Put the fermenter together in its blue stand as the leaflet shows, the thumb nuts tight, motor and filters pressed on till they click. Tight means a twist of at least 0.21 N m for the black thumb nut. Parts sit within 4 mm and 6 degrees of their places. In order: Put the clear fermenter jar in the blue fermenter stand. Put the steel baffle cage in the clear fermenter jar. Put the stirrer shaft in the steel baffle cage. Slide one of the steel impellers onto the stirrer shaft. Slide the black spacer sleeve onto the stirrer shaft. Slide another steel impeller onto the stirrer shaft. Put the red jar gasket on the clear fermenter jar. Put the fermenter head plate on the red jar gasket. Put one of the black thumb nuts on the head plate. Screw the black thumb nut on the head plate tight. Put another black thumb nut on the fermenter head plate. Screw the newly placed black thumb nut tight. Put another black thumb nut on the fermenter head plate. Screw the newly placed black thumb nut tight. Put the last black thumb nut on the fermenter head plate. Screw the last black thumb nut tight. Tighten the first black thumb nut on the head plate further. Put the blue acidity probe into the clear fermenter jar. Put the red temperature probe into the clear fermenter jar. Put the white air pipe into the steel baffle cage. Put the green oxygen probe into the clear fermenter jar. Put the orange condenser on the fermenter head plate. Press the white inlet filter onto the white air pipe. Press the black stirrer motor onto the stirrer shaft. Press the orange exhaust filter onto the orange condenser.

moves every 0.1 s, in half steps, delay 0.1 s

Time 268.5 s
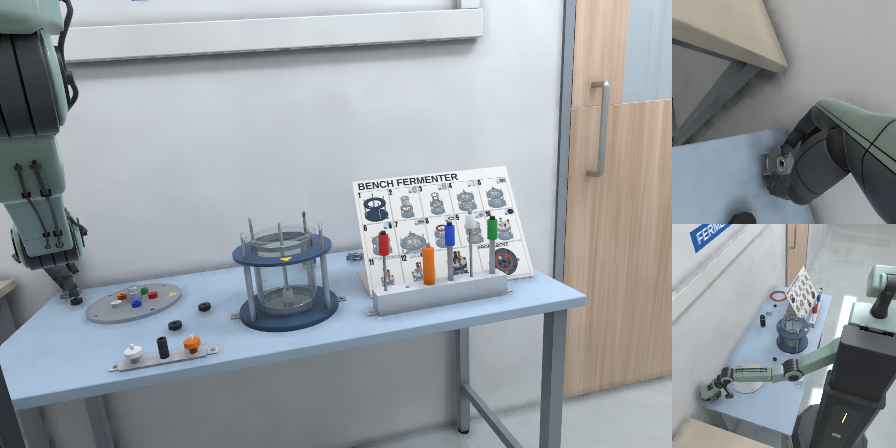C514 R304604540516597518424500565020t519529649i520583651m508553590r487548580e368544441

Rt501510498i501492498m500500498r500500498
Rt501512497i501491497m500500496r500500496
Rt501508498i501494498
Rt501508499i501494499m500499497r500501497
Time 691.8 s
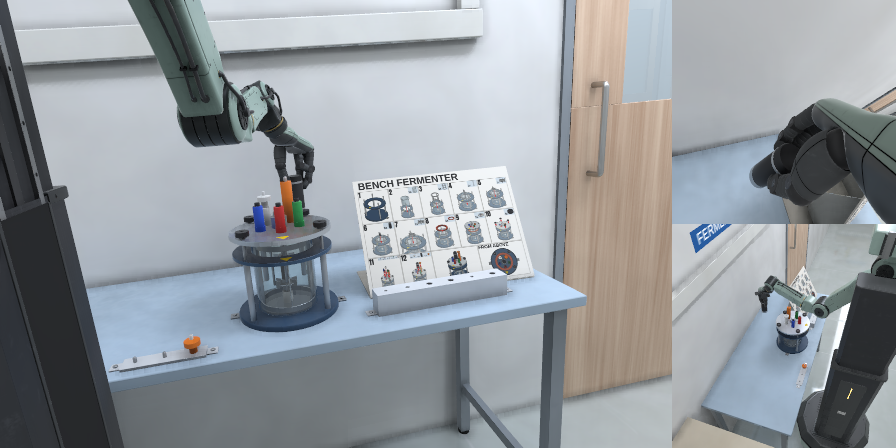C514 R469544551500600501559500581032t519529648i532581650m508581649r486552567e451498438

R482462446497464501500
R483462444497464501500
R483460444497466501500
R482462446497466501500
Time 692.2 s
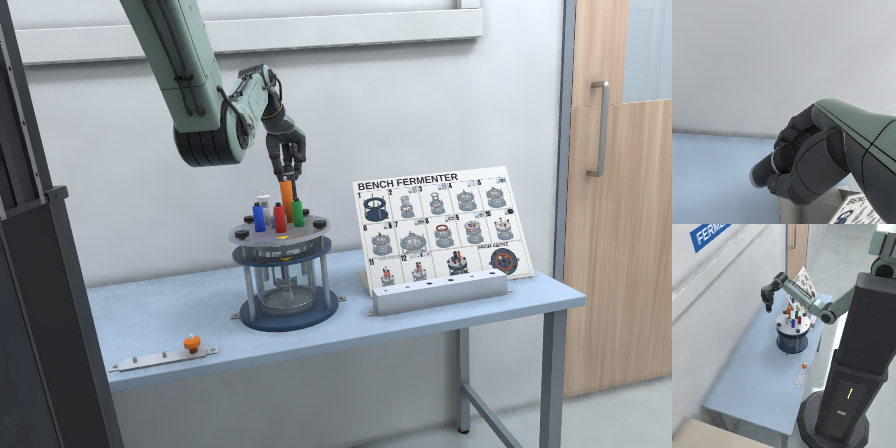C514 R466536539500600499535500594032t519529648i532581650m508581649r486552567e452505428

R482462446497464501500
R484462447496464502500
R484460447496466502500t505533489
R483462444497466501500
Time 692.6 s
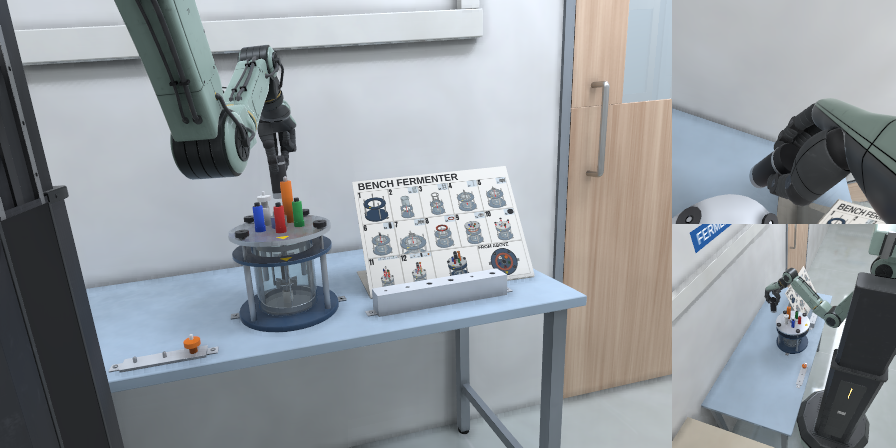C514 R462528527501600499509501600032t519529648i532581650m508581649r486552567e454508421

R483462444497464501500
R485462445497464501500
R489466443497466501500
R495472440496466502500
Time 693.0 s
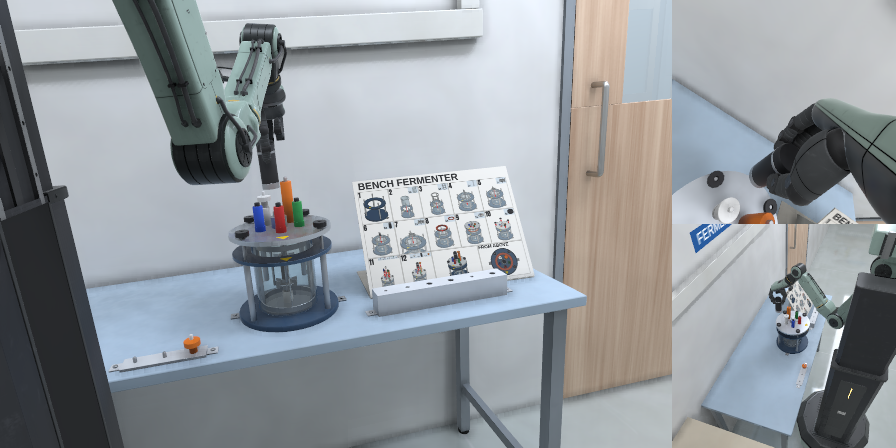C514 R458520515501600498482502598032t520529648i532581650m508581649r486552567e455510417

R503476435496466502500
R511486437498470503500
R517496443497474505500
R519506451498476503500
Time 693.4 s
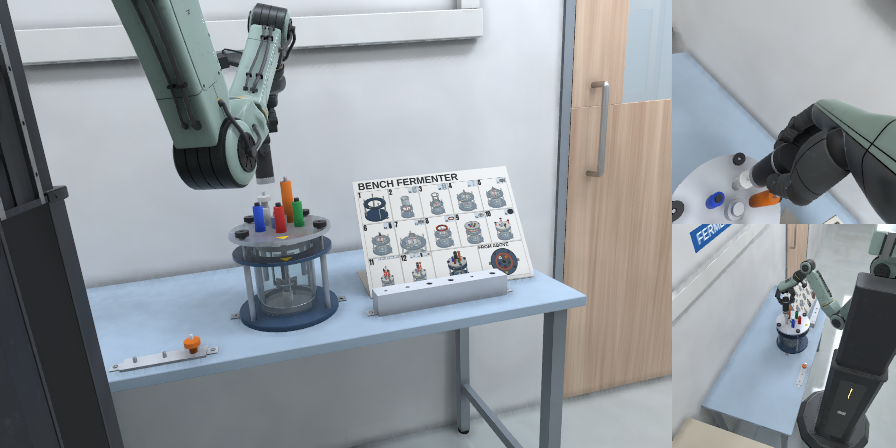C514 R458515501501600498458502591032t520529648i532581650m508581649r486552567e457511412

R519516463499478502500
R517528475499478502500
R516538484502478501500
R514542492503482499500
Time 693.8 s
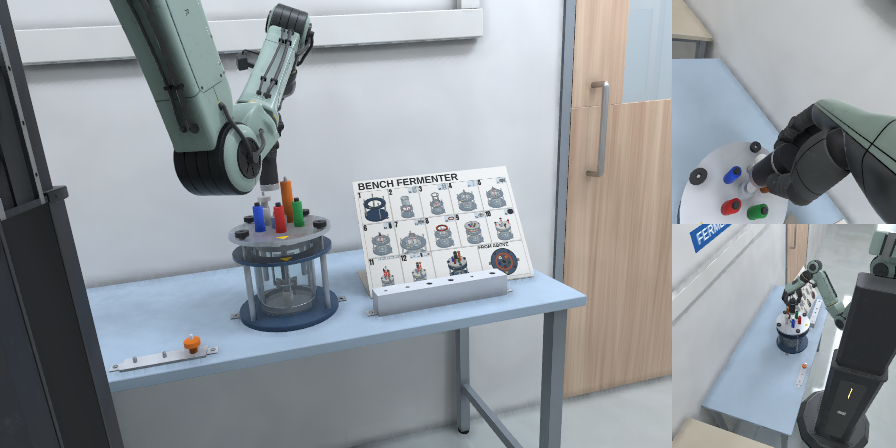C514 R462519492500600499443501582032t520529648i532581650m508581649r486552567e459513407

R510538499503486499500
R506522501
R502506501500498500500
hold
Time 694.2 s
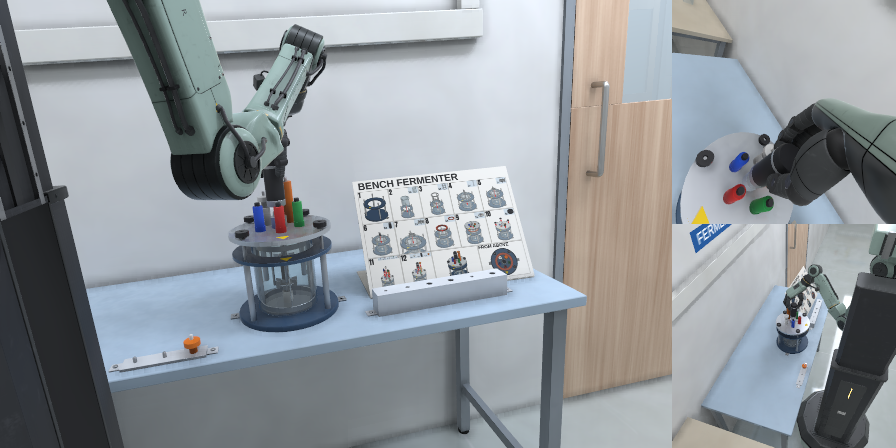C514 R465527492500600501434499575032t520529648i532581650m508581649r486552567e459514404

hold
R501502503497500498500
R500508504494500499500
R500510504
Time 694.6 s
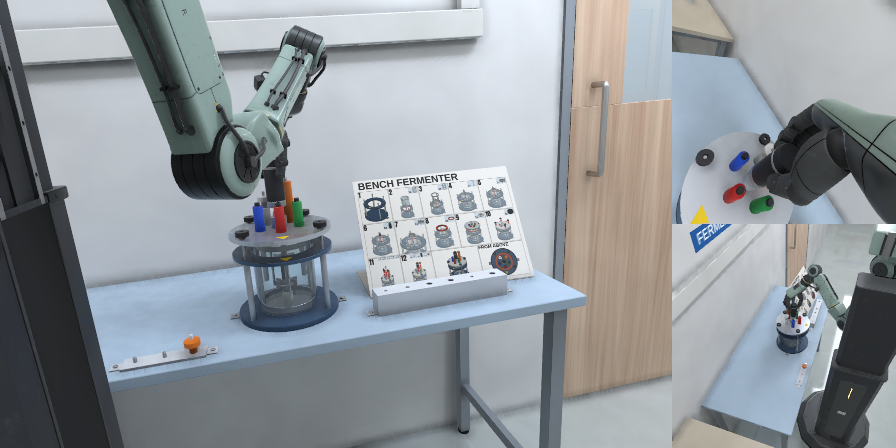C514 R465528492501600499434501575032t520529648i532581650m508581649r486552567e460513405

R501510503
R500510500
R499510497
R499506497
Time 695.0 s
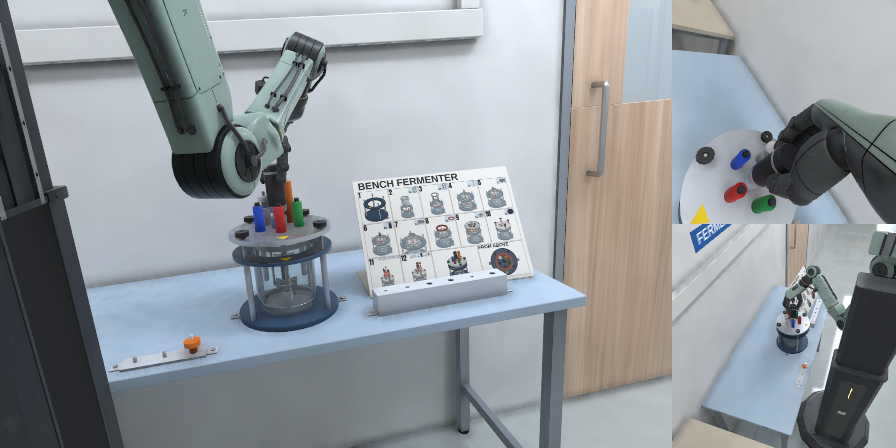C514 R465531493500600498434502575032t520529648i532581650m508581649r486552567e459513405

R500500500
hold
hold
R500504500
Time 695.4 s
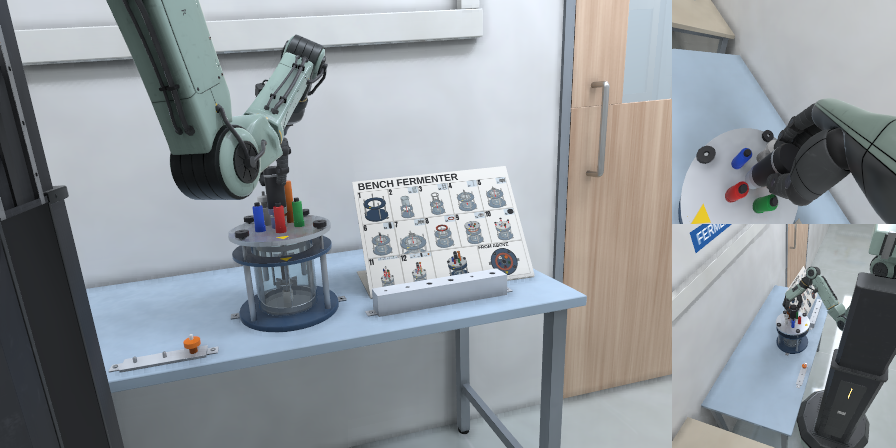C514 R465532493501600498434502575032t520529648i532581650m508581649r486552567e459514404

R500510500
R501512498
R501510498
R499510497
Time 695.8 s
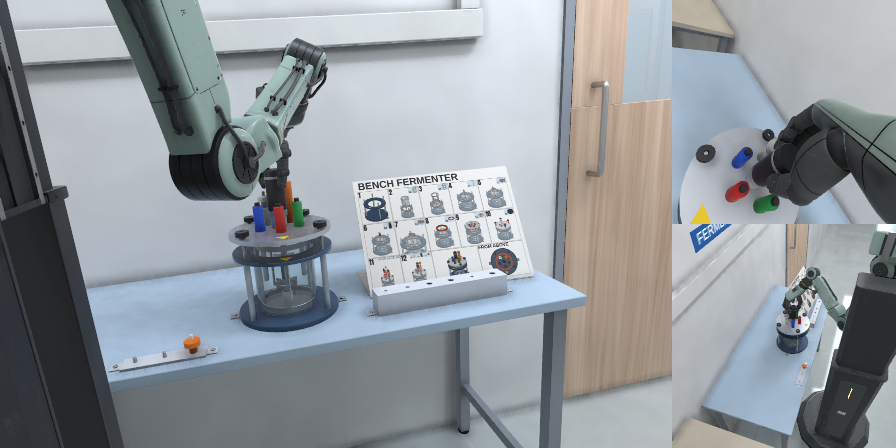C514 R465533493501600498434502575032t520529648i532581650m508581649r486552567e459514404

R500510500t503533489m499486495
hold
hold
R500504500
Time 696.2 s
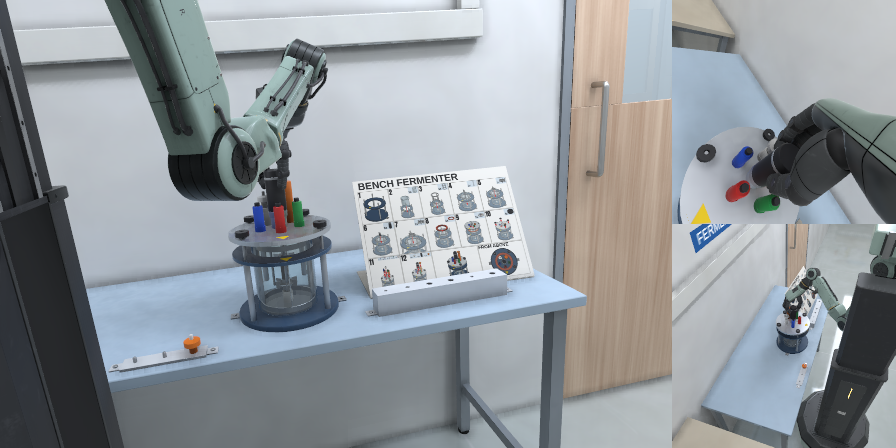C514 R465533493501600498434502575032t520529648i532581650m508581649r486552567e459514404

R500500500
R500496500
R500492500
R500492500
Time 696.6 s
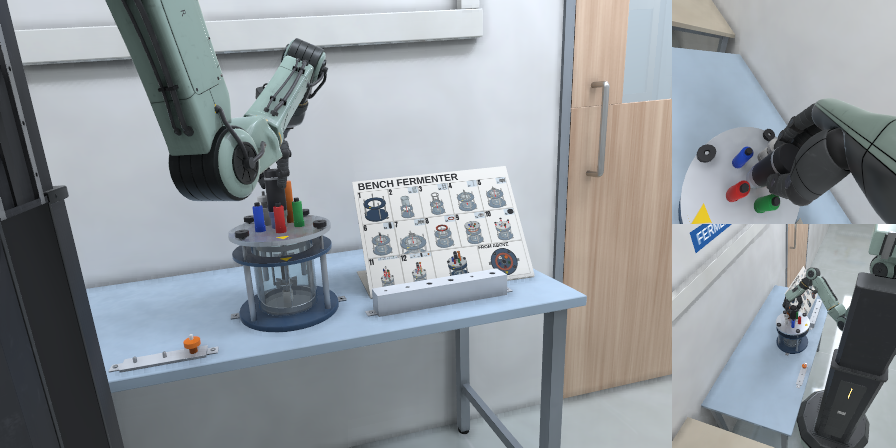C514 R465533493500600497434502575032t520529648i532581650m508581649r486552567e459514404

hold
hold
R500496500
R501500498
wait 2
R501502498t501517496i498491498m500493498
Rt500501500i500500501m500499500
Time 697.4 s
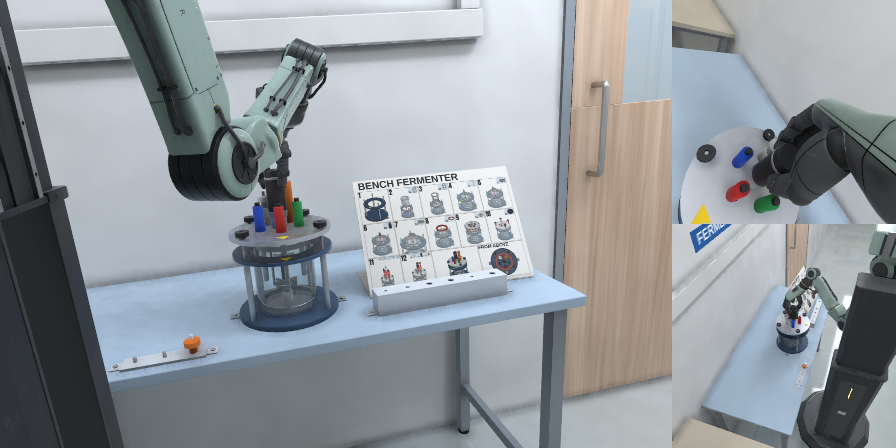C514 R465533493501600498434502575032t520529648i532581650m508581649r486552567e459514403

Rt500499500i500501500m500501500
hold
Rt500500499i500500499m500500499
Rt500499500i500501500m500501500
Rt500495500i500505500m500505500r500500501
Rt500492500i499509499m500509500r500498505
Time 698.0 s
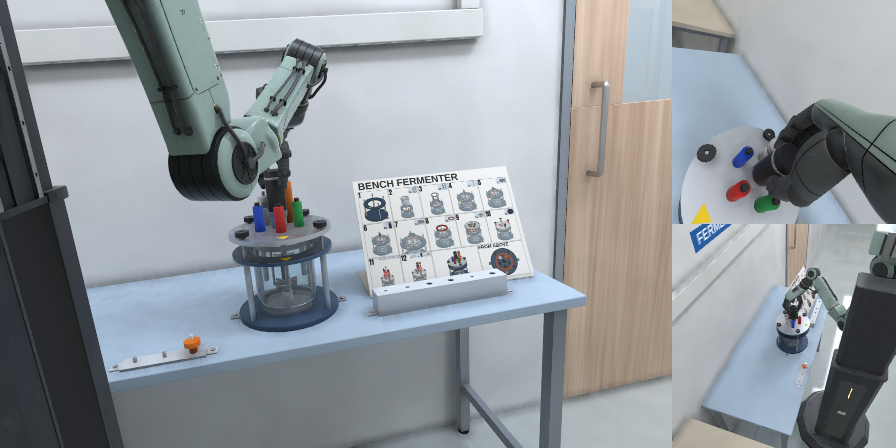C514 R465533492500600498434502575037t520527648i532584650m508584649r486552567e459514403

Rt500494500i499508499m500509500r500499506
Ri499504500m500504500r500499506
Rr501499506
Rr501498505
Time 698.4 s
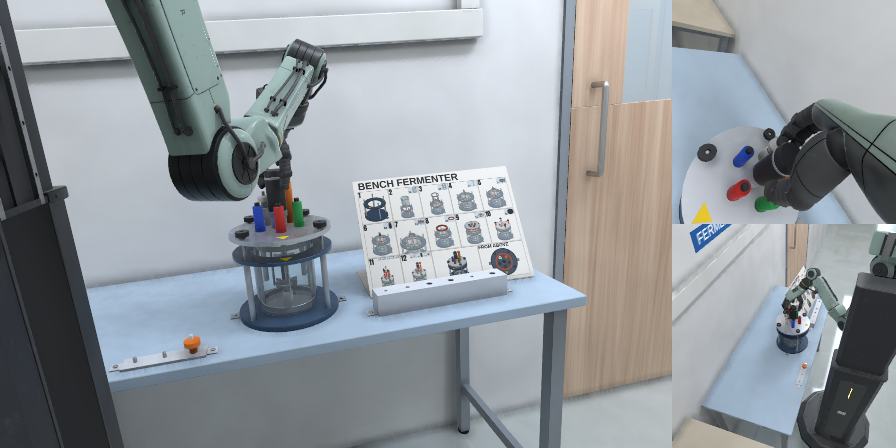C514 R465533492501600498434502575053t520520648i531592649m508593650r486551573e459514403

Rr500498505
Rt499501500r500499503
hold
hold
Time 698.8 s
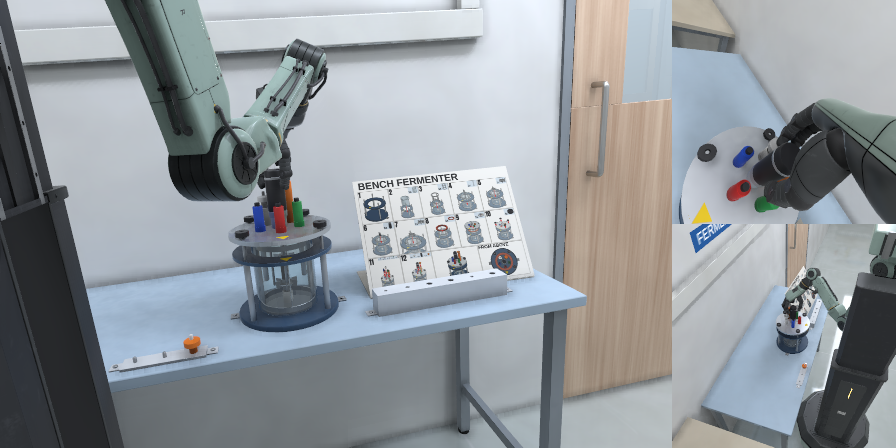C514 R465533492501600498434502575052t520520648i531592650m508592650r486548580e459514403

R500488500
R500468500
R497448498
R492432493
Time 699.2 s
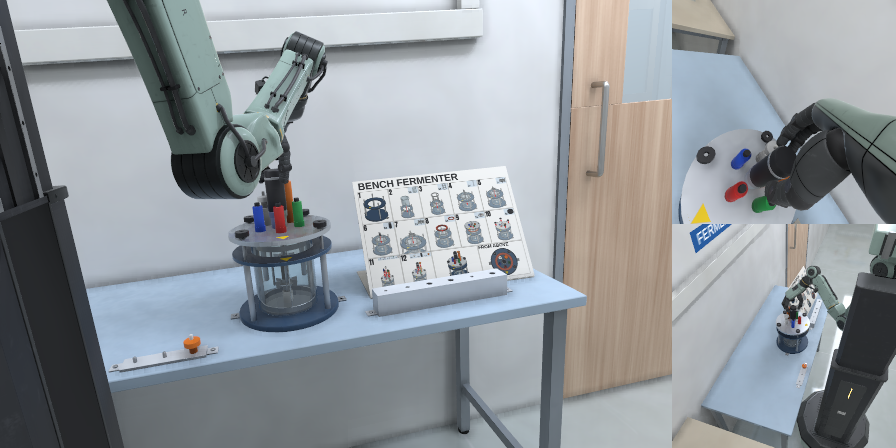C514 R465529492501600498434502575052t519521648i531592650m508592650r487548580e459513405

R477448475
R453492450
R438530435
R436550434500502500500
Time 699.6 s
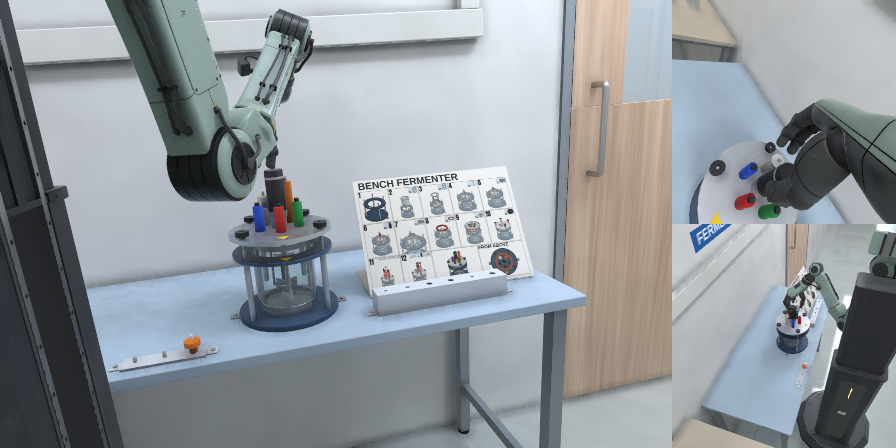C514 R458522485501600498434502575052t519521648i531592650m508592650r487548580e458514403

R446564442500506500500
R454574451500508500500
R458582456501508503500
R460582457502510501500
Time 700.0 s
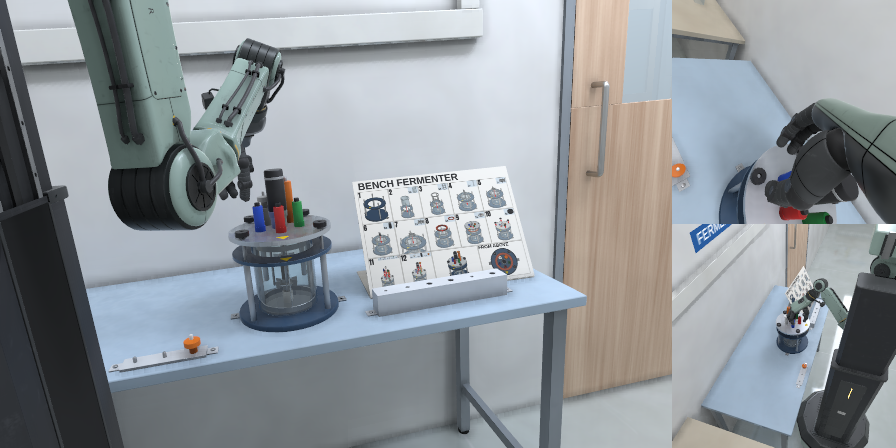C514 R446537472501600498438502578052t519521648i531592650m508592650r487548580e449518382

R458582456502510501500
R458584456502510501500
R460584457502510501500
R459584458502510501500
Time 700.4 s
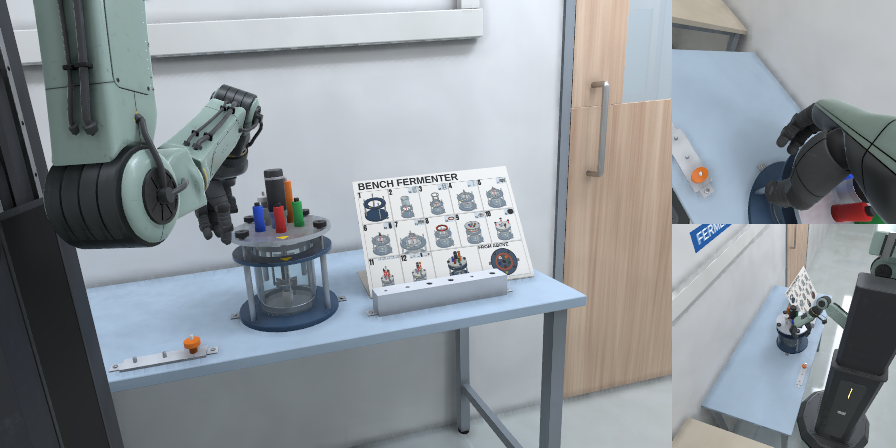C514 R437556463500600498444502583052t519521648i531592650m508592650r487548580e445516361

R459584458503510499500
R460584457504510500500
R462580458503510502500
R463576460502510501500
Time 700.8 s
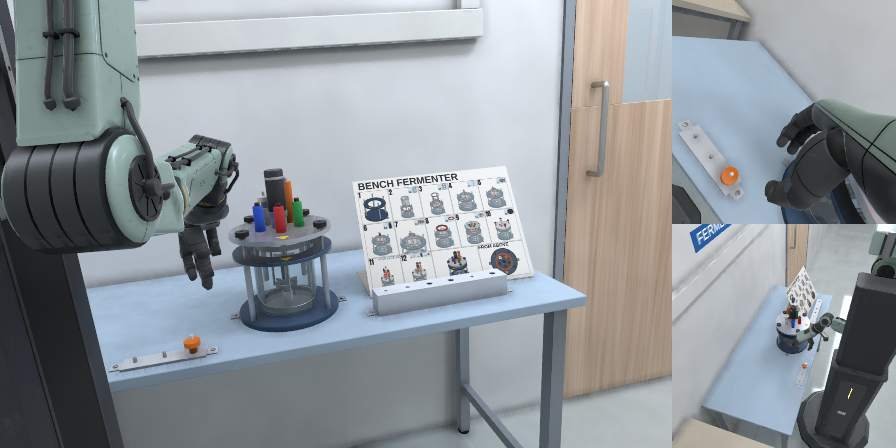C514 R428574453501600499451501587052t519521648i531592650m508592650r487548580e448512345

R468564468502508501500
R476548477
R485530487502502501500
R494512494502502501500
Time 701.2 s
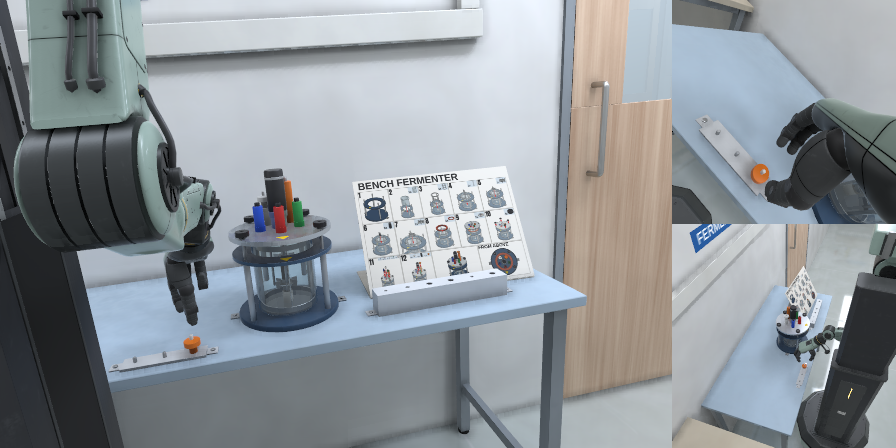C514 R422587447500600500455500589052t519521648i531592650m508592650r487548580e454510339

hold
hold
hold
Rt500503500i500496500m500497500
Rt500504500i500495500m500496500
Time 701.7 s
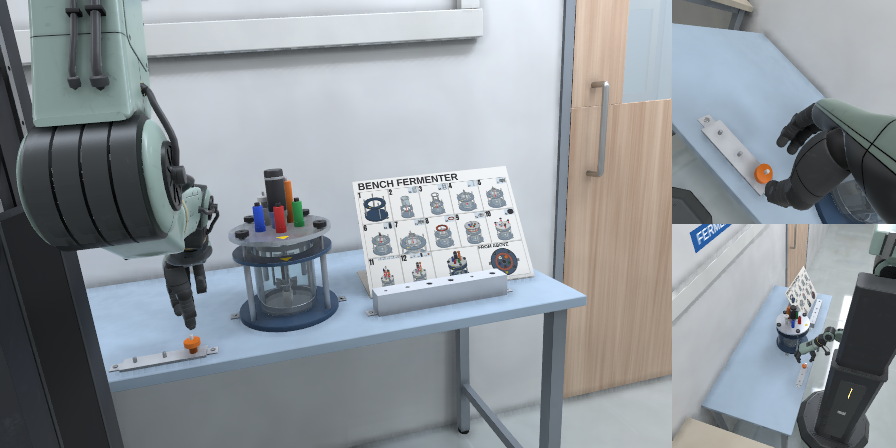C514 R422587446500600501455499589052t519521648i531592650m508592650r487548580e455510339

Rt500504500i500495500m500496500
Rt500502500i500499500m500499500
Rt501511499i499495499m500495499r500500498
Rt500501500i500499500m500498500r500500499
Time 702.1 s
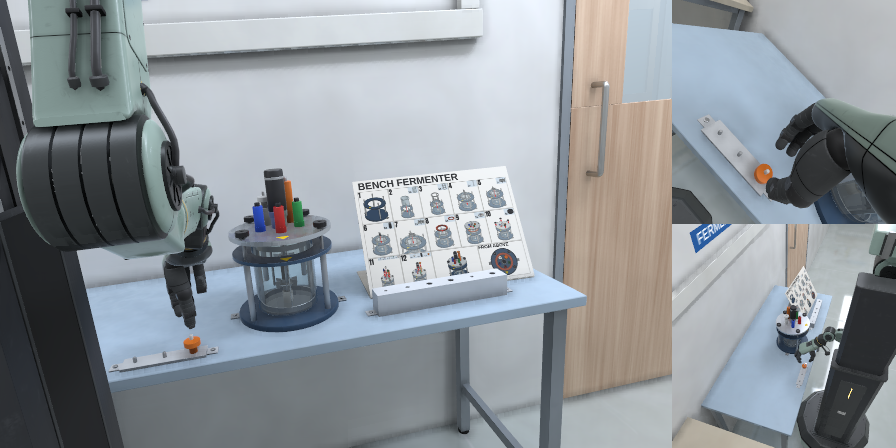C514 R422587446500600501455499589043t519525648i531587650m508588649r487548580e455510339

Rt500504500i500497500m500497500
Rt500496501i500502501m500501501r500500501
R500510500
R498528499i500502500
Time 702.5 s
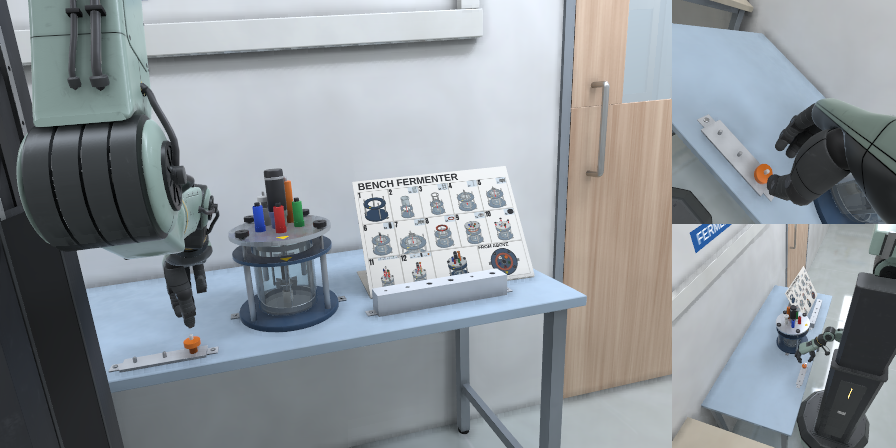C514 R422588446500600501455499589038t520528649i531585650m508585650r487548579e455510339

R498542499
R500550500
R500548500
R500538500
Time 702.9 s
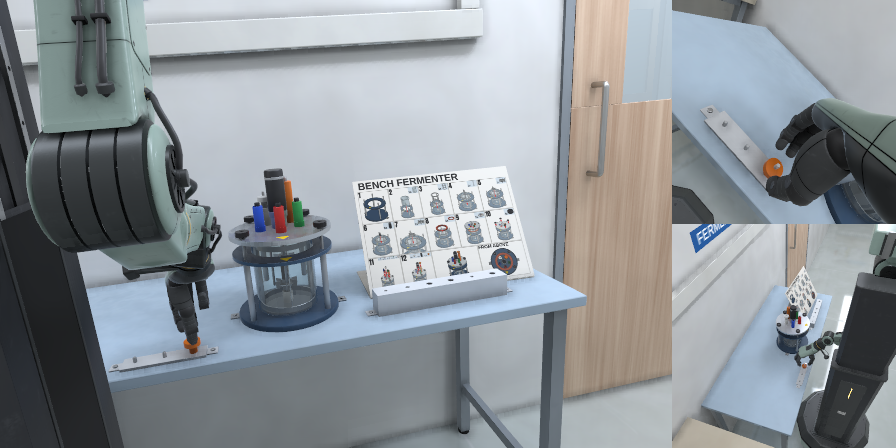C514 R422597446500600501455500589040t520527649i531586650m508586650r487548580e455511341

R500524500
hold
hold
hold
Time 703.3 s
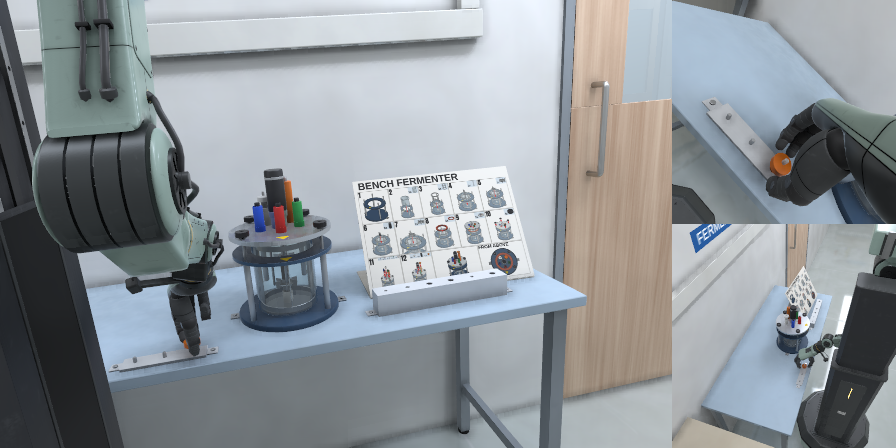C514 R422602446500600501455499590040t520527649i531586650m508586650r487548580e454512343

R500500500
Rt500505500i500496500m500496500
Rt500506500i500495500m500495500
Rt500506500i500495500m500495500
Rt500505500i500495500m500495500
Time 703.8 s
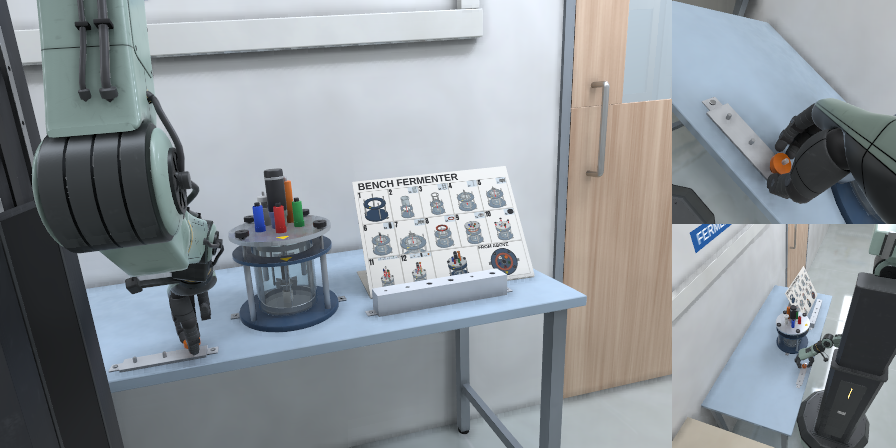C514 R422602446500600501455499589032t520531649i531582650m508582650r487548580e454512343

Rt500505500i500495500m500495500
Rt499500500i500495500m500495500
Ri500495500m500499500
Rt501513496i499495498m500494497r500500499
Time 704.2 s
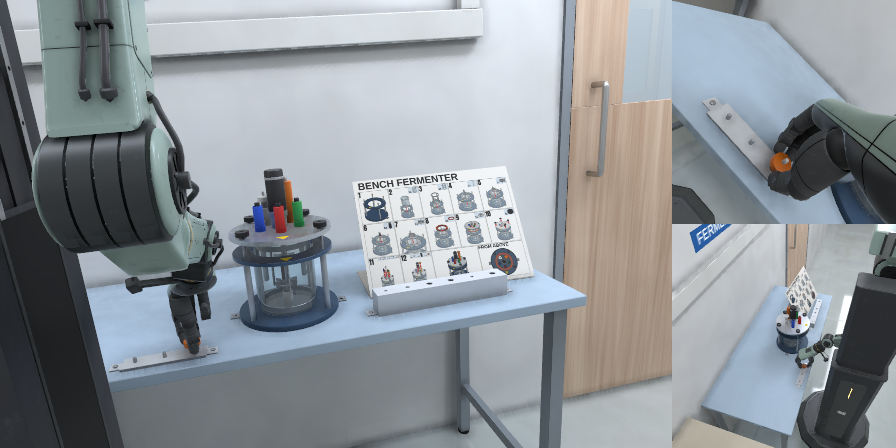C514 R422602446500600501455499589026t520532649i531577650m508578650r487548580e454512343

Rt503528491i498491496m499490495r500500496
Rt504537486i498486495m499485493
Rt504534487i498485495r500500496
Rr500500497
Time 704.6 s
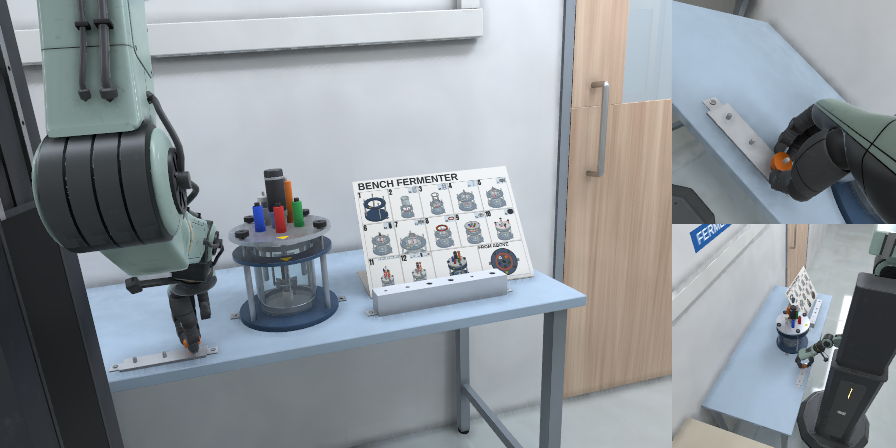C514 R422602446500600501455499589022t520536648i531577650m508577649r487548576e454512343

Rt503532488r500500497
Ri498484495r500501497
hold
Rr500501497
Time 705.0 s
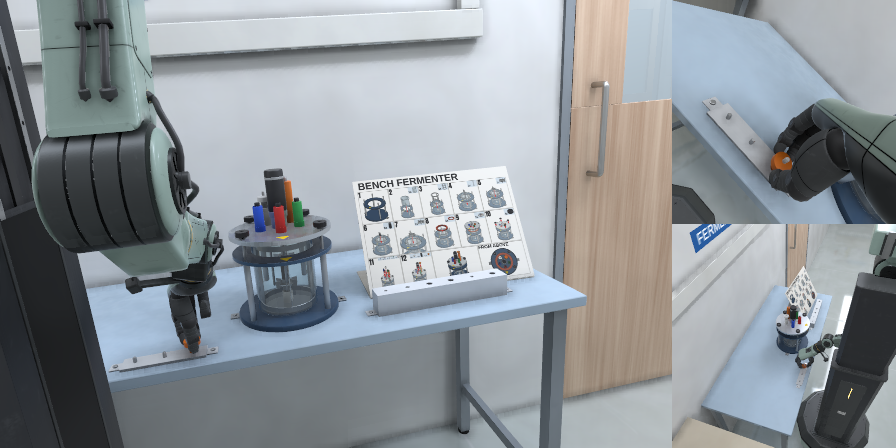C514 R422602446500600501455499589022t520536648i531577649m508577649r487549572e454512343

hold
Rr500501497
R500492500
R500476500
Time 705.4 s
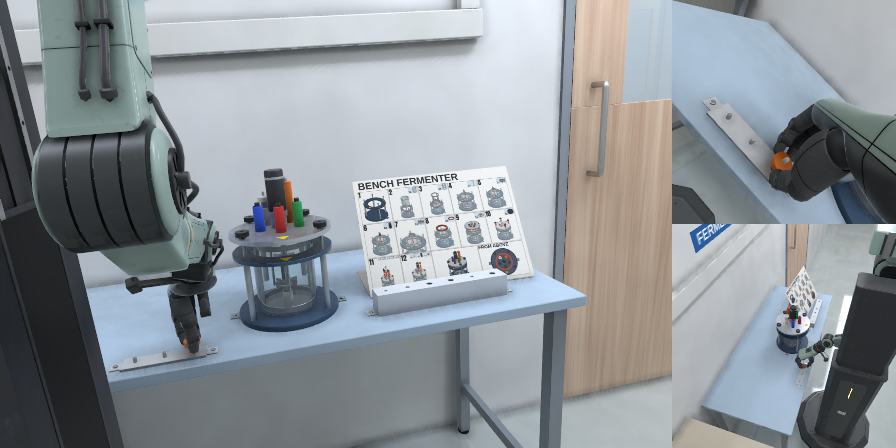C514 R422602446500600501455499589022t520536648i531576650m508577649r487550569e454512343

R501458503r500501499
R500438509
R502428524
R506426547
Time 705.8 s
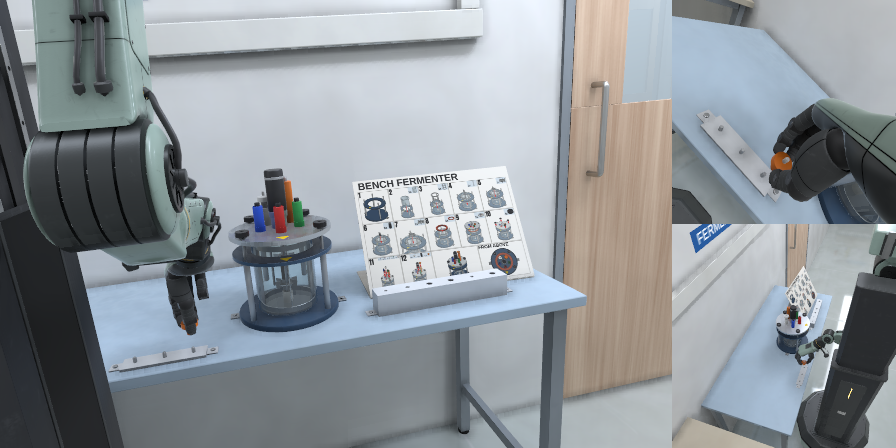C514 R422590448500600501455499589022t520536648i531576650m508577649r487551568e455511341

R508428562
R509428569
R509428569
R507426568
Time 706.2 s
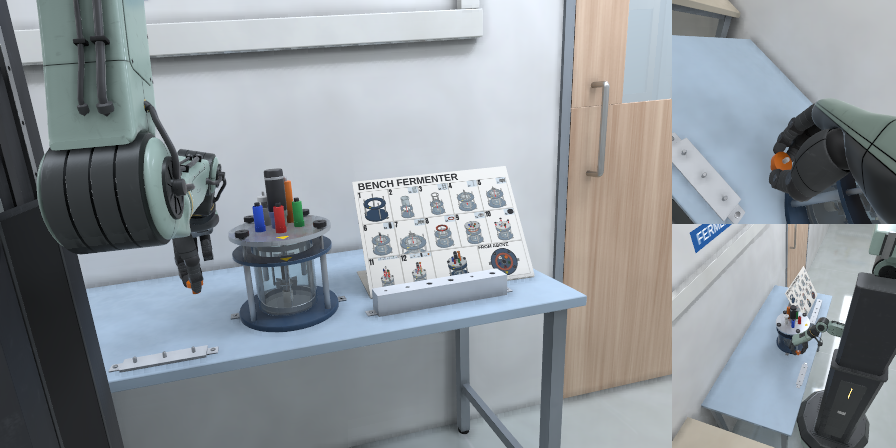C514 R423574462500600501455499589021t520536648i531576650m508577649r487551568e451514349

R508426567
R511426566
R518428565498498499500
R528428560498496499500
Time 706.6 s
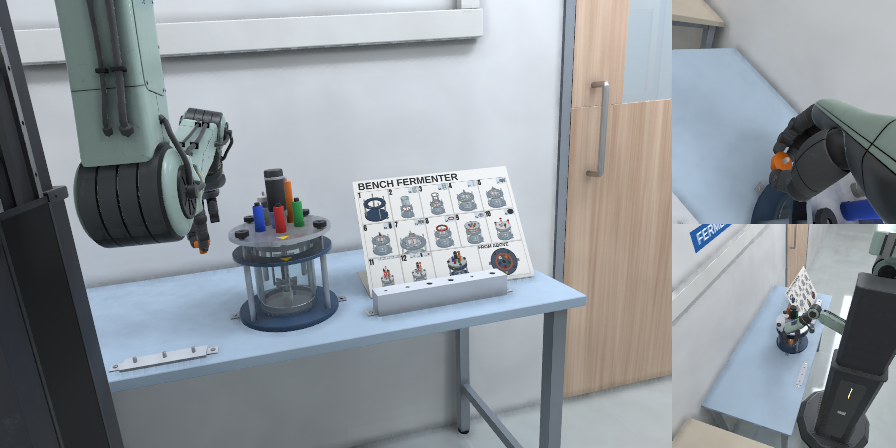C514 R426558476500600501455499589021t520536648i531576650m508577649r487551568e449517364

R539426552500494500500
R550428545500492500500
R557430542500492500500
R560430541500492500500
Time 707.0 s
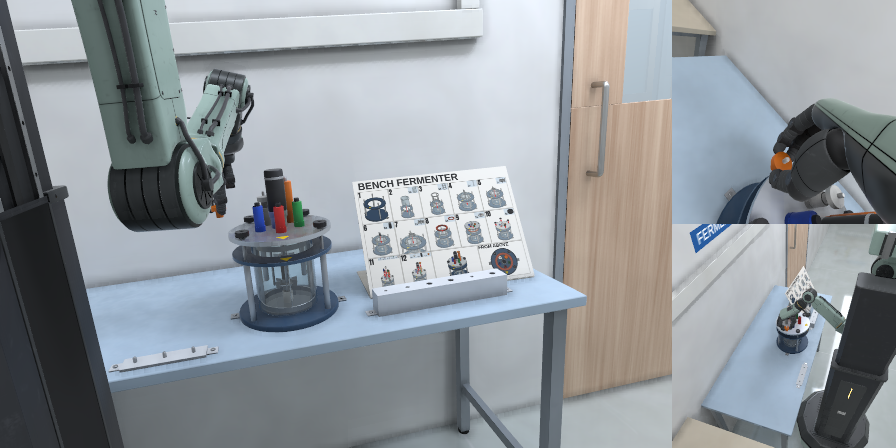C514 R435542488500600501451499587021t520536648i531576650m508577649r487551568e448518382

R560430541498490499500
R558432540498490499500
R560434541500490500500
R565440539500490500500
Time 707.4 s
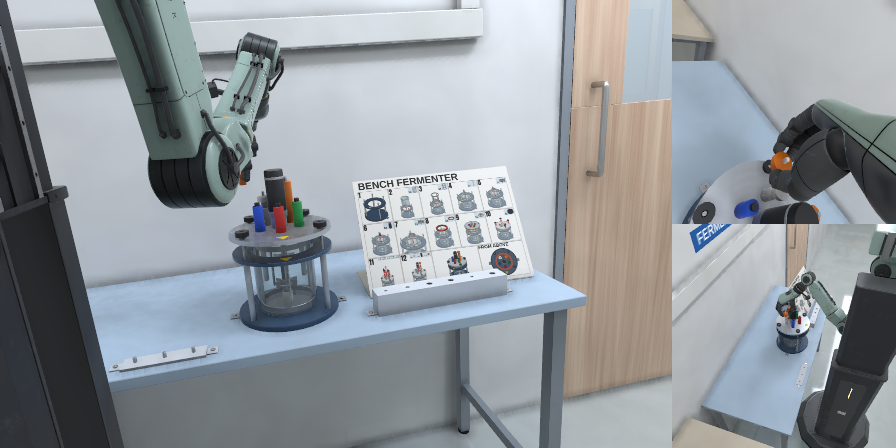C514 R448526497500600501444499583021t520536648i531576650m508577649r487551568e453515400

R573460530498488499500
R577492518499486497500
R568512509501488498500
R550518501500492500500
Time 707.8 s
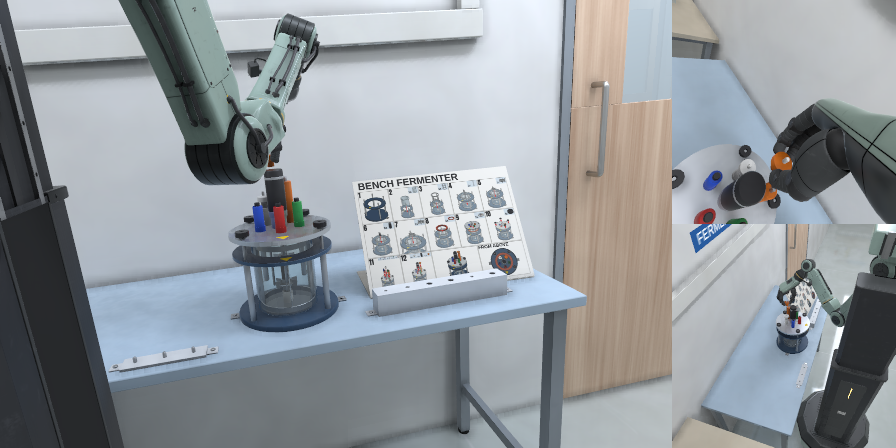C514 R464520503500600500436500577021t520536648i531576650m508577649r487551568e461510414

R529516498500496500500
R510508499
hold
hold
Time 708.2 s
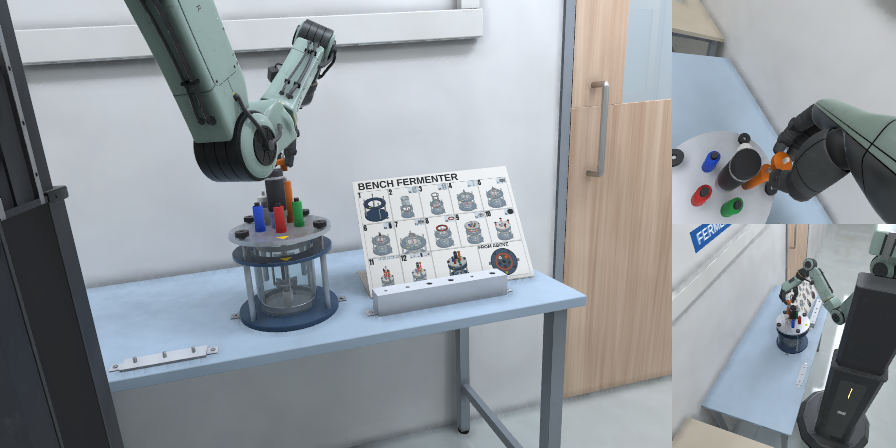C514 R470523503500600501434499575021t520536648i531576650m508577649r487551568e464509415

R498510499499500497500
R498522499
R498524499499500497500t505532488i497484494
R500518500
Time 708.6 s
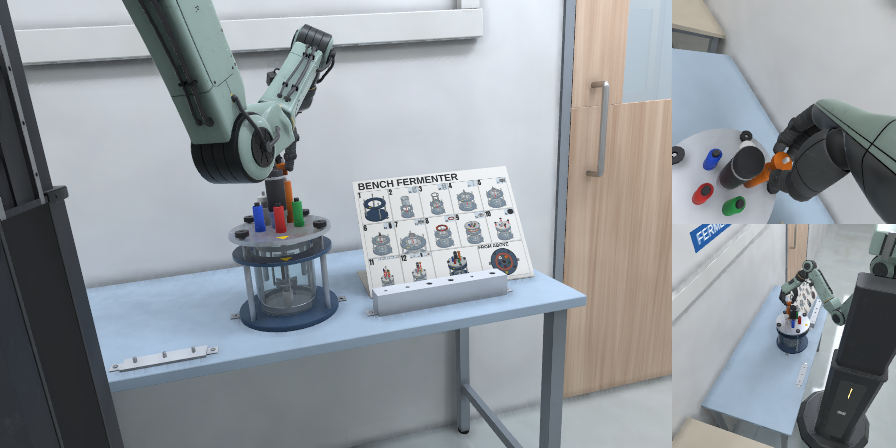C514 R469526502501600500434501575021t520536648i531576650m508577649r487551568e464510414

R500510500500500500500
hold
hold
hold
R500504500
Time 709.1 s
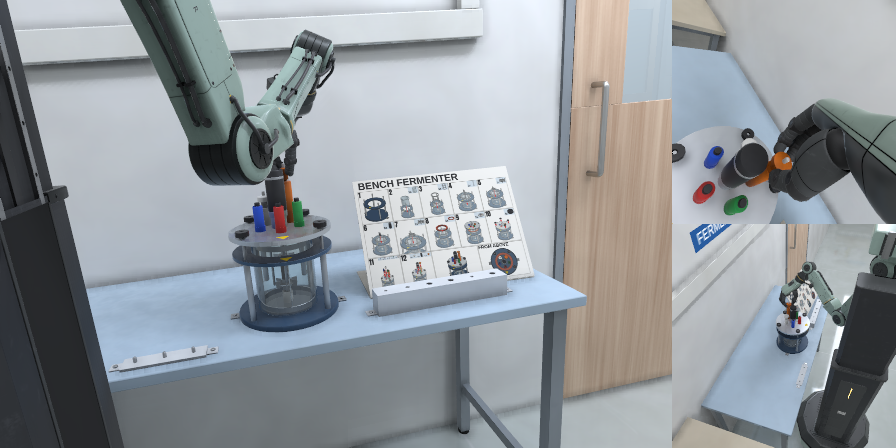C514 R469528503501600500434501575022t520536648i531577649m508577649r487551568e463510413

R500510500
R500512500
R500512500
R501512498
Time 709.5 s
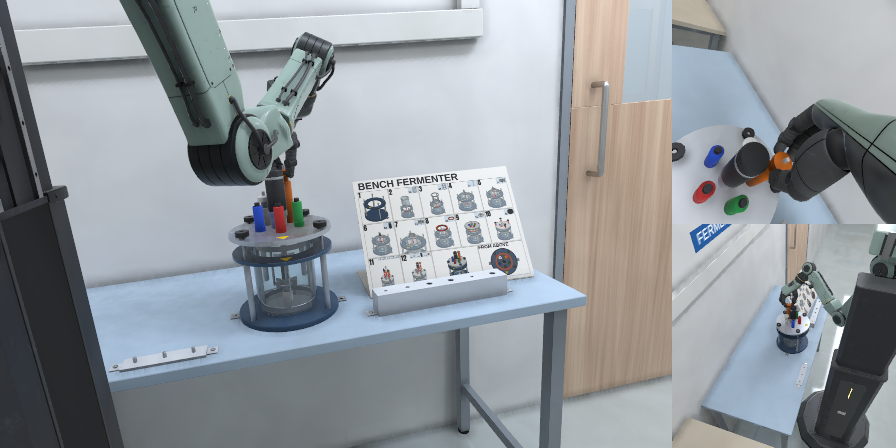C514 R469529503501600500434501575021t520536648i531576649m508577649r487551568e463510413

hold
hold
R500506500
R500502500
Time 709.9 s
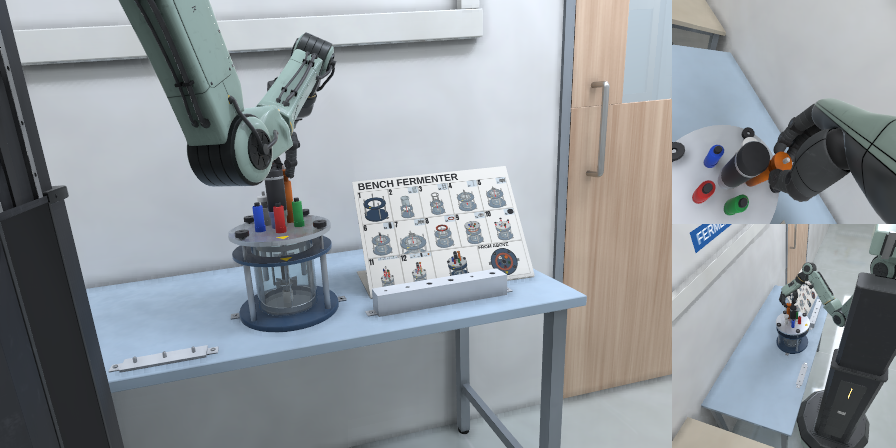C514 R470529503501600501434500575021t520536648i531576649m508577649r487551568e463510413

R500498500
R500494500
R500494500
Rt503532488i497484495
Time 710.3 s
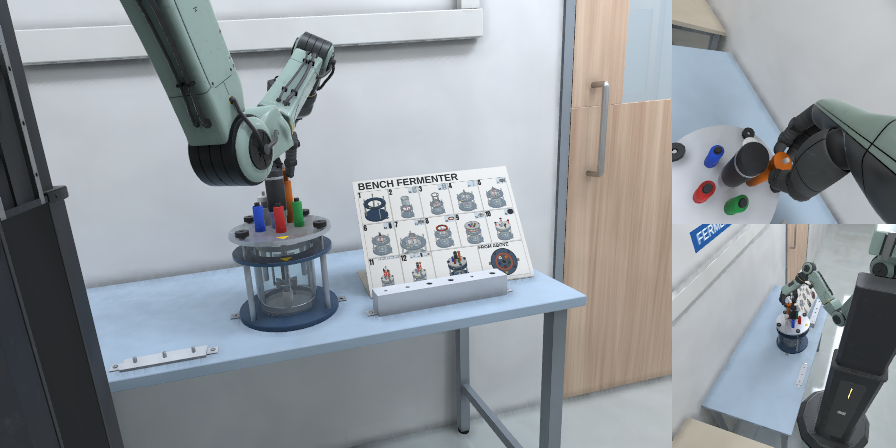C514 R470529503501600500434501575022t521536648i531576649m508577649r487551568e463510413

hold
hold
hold
R501504498
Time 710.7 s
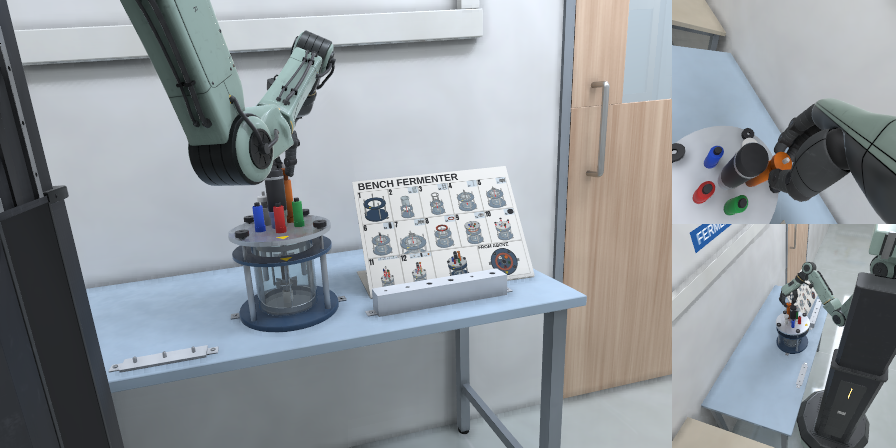C514 R469528503501600500434501575022t521536648i530577649m508577649r487551568e463510413

R501506498
hold
R500502500
hold
Rt502532488
